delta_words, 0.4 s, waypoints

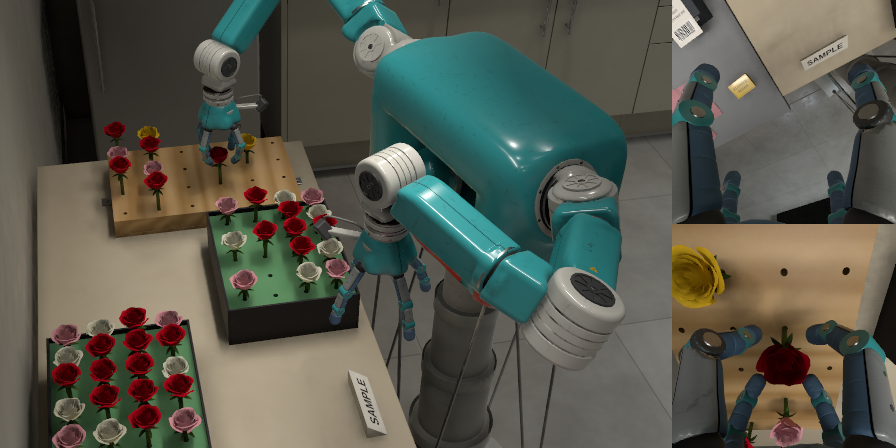R -202 1182 1776, 0 100 -1, -54 -1 -84, 54, tips 0 -34 124, 34 0 124, 0 34 123, -34 0 123. L 93 954 1071, 0 100 0, -49 0 87, 126, tips 0 73 123, 73 0 123, 0 -73 123, -73 0 123. Base. Camera 1259, 2 61 79, 100 -3 0

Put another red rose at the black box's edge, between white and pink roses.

R down 7 near 1 tipaway 0 close 2t500503500i497500500m500498500r503500500 L right 0 B500500500
